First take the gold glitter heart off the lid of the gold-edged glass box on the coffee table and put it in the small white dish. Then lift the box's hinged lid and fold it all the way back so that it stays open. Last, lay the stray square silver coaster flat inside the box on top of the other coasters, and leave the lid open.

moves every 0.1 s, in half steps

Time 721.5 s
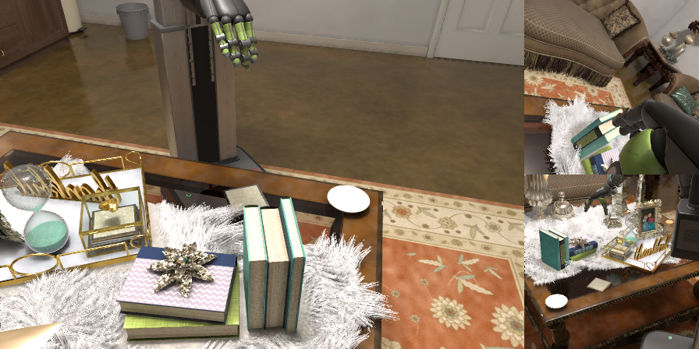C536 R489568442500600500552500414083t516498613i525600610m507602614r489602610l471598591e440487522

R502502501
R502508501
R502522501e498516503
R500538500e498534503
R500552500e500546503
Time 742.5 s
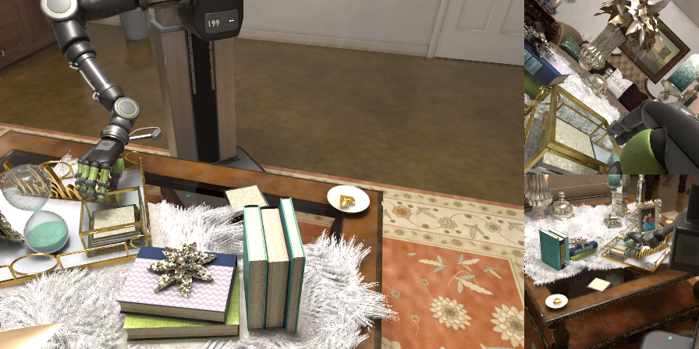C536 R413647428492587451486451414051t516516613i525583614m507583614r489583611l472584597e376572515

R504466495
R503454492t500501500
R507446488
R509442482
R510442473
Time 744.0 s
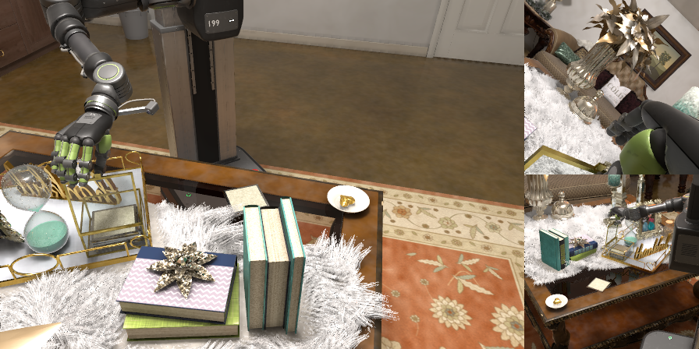C536 R421615401492587452487451414050t516517613i525583614m507583614r489583611l472584597e381566505

R515496459
R510500465
R511502468
R506504482
R505502494
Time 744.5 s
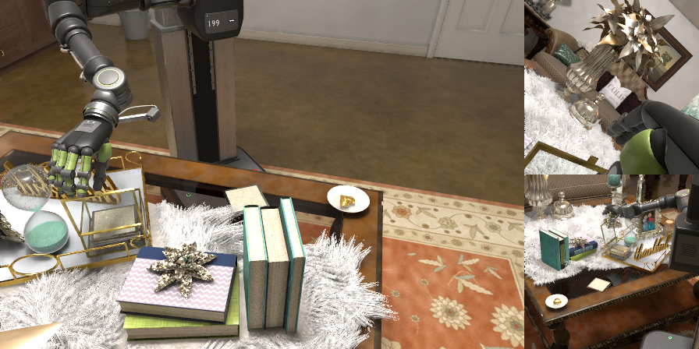C536 R424614392492587451487451414050t516517613i525583614m507583614r489583611l472584597e386563497

hold
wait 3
R500502500
R499502502
hold
hold
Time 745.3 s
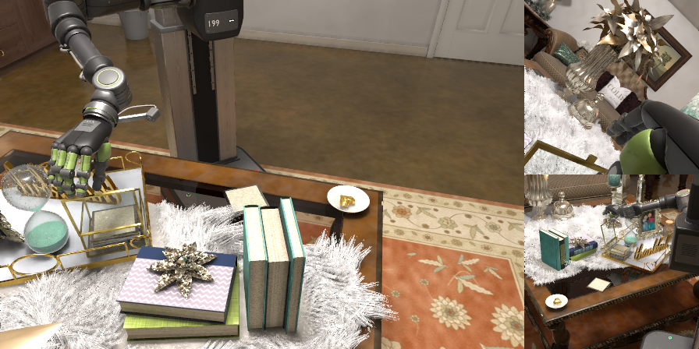C536 R423614393492587451487451414050t516517613i525583614m507583614r489583611l472584597e386563498

hold
R496500522
R490500547
R490502575502498501500
R501510590504496501500
R524522589510492500500
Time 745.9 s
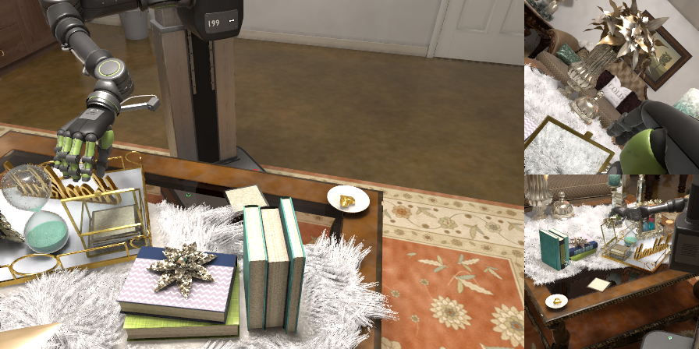C536 R422614406493587452488452413050t516517613i525583614m507583614r489583611l472584597e379568508

R548536583514488501500
R567546571518484503500
R577552564520482503500
R578552560519482501500
R578552560520482500500
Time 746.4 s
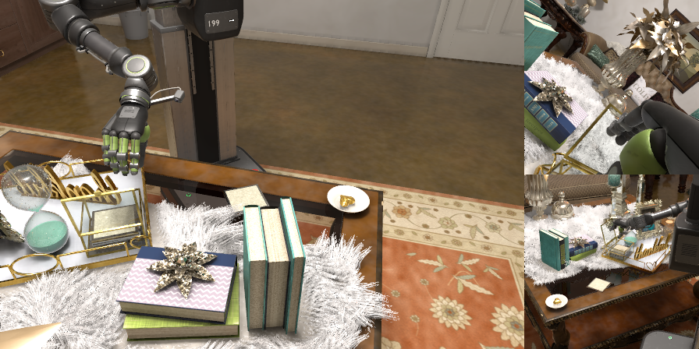C536 R437624424497593464500464407050t516517613i525583614m507583614r489583611l472584597e378568510

R578552560519484501500
R579550558519484501500
R581548559517484500500
R579546561517486500500
R581546562516486502500
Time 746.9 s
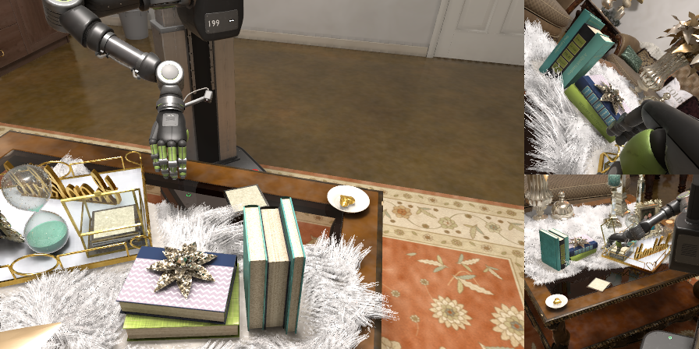C536 R457636440500598479513479403050t516517613i525583614m507583614r489583611l472584597e385565498

R581546562516486502500
R581544562514486501500e563492445
R579542561513488499500
R576538558512488501500
R571534555512490501500
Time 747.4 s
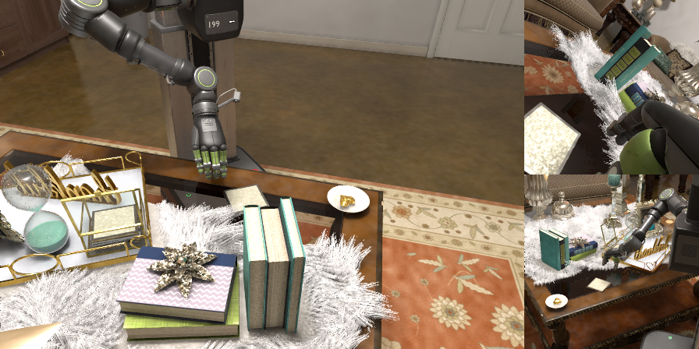C536 R475646455501599490524490403050t516517613i525583614m507583614r489583611l472584597e403563484

R558530545510492500500
R544524535507494500500
R524512518e515512496
hold
R500502500
